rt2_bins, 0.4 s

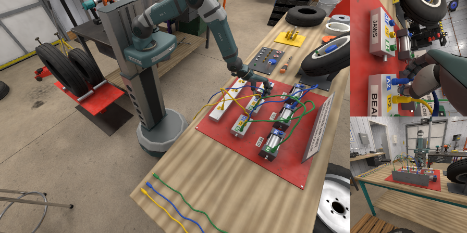R 731 181 927, 50 -25 -83, 67 71 20, 26, tips 15 27 125, 24 68 126, 7 67 125. Base. Camera 806 -578 1570, -45 44 -78, 77 63 -8

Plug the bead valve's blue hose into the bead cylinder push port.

0 93 122 173 128 128 129 184 128 128 128 128 128 128 128 128 128 128 128 128
